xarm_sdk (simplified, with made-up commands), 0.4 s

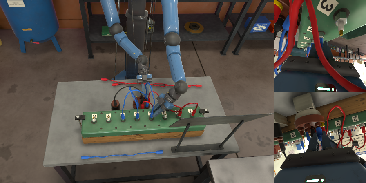R 582 185 953, 84 27 -48, -26 96 8, 17. L 746 253 990, 39 -54 -74, 82 57 2, 18. Base. Camera 1413 214 2038, -61 -6 -79, -17 98 5
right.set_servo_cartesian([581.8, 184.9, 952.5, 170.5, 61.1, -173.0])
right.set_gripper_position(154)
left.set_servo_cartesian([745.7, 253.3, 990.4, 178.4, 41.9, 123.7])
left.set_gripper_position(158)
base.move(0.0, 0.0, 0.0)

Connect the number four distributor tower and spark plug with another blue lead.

right.set_servo_cartesian([586.4, 180.2, 919.1, 172.1, 59.1, -172.0])
right.set_gripper_position(0)
left.set_servo_cartesian([739.0, 253.8, 973.8, 178.9, 41.9, 123.9])
left.set_gripper_position(0)
